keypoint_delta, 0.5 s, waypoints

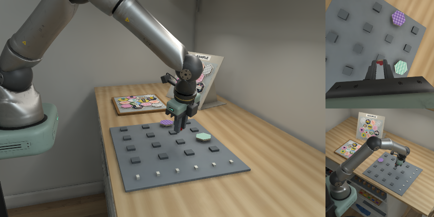R 57 335 805, -7 93 35, 69 -21 70, 18. Camera 1230, 0 32 95, 100 0 0

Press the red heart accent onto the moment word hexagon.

R420499659536505492498499501
